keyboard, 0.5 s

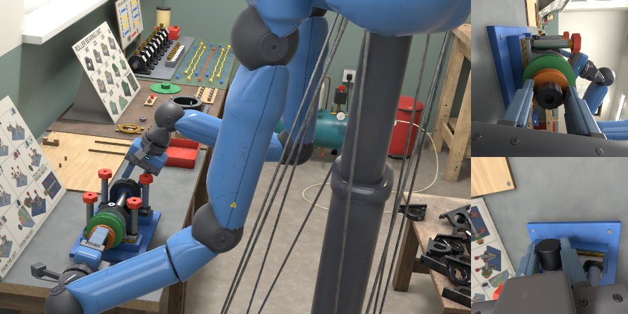R -205 756 1440, -42 91 3, 90 42 -7, 31. L -230 758 1167, 8 0 100, 21 -98 -2, 43. Base. Camera 832, 4 41 91, 100 -9 0

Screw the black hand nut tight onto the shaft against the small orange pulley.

R> x31 L> f1 k2 l20 x15
